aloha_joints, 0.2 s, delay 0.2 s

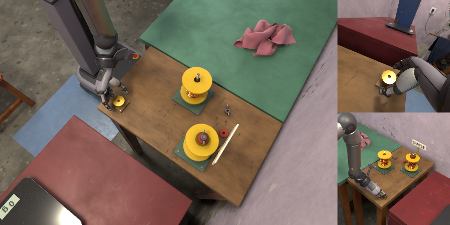R joints 123 14 -5 124 48 51 46, 426 -318 29, 53 -7 -85, -14 -99 0, 42, tips 13 2 105, 13 76 105, 5 37 62, -9 34 55. Torso joints 765. Base. Camera 727 -484 703, -19 31 -93, 84 54 1
[2.143, 0.250, -0.090, 2.158, 0.842, 0.882, 0.801, 0.52, 0.013, 0.002, 0.105, 0.013, 0.076, 0.105, 0.005, 0.037, 0.062, -0.009, 0.034, 0.055, 0.765, 0.000, 0.000, 0.000]

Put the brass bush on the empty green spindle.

[2.143, 0.250, -0.090, 2.158, 0.842, 0.883, 0.801, 0.43, 0.013, 0.006, 0.105, 0.013, 0.070, 0.105, 0.005, 0.037, 0.062, -0.009, 0.034, 0.055, 0.765, 0.000, 0.000, 0.000]
